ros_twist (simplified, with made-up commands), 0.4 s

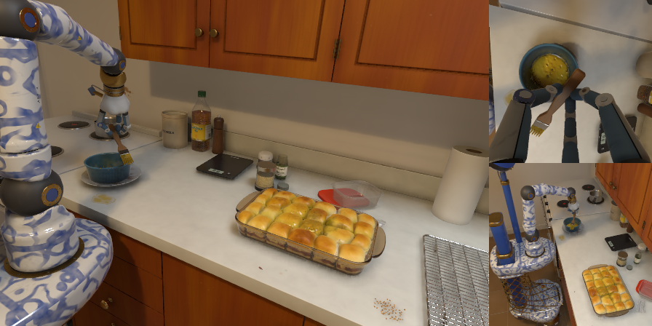R 437 178 180, 22 30 -93, 91 -40 9, 11, tips 0 -22 147, 5 5 145, -9 5 144. Camera -255 -658 486, 83 41 -37, 46 -88 7

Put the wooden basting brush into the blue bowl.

twist: {linear: {x: 0.035, y: 0.169, z: -0.004}, angular: {x: 0.13, y: 0.10, z: -0.08}}
gripper: {position: 0.000}
thumb: {thumb_x: 0.000, thumb_y: 0.000, thumb_z: 0.000}
index: {index_x: 0.000, index_y: 0.000, index_z: 0.000}
middle: {middle_x: 0.000, middle_y: 0.000, middle_z: 0.000}
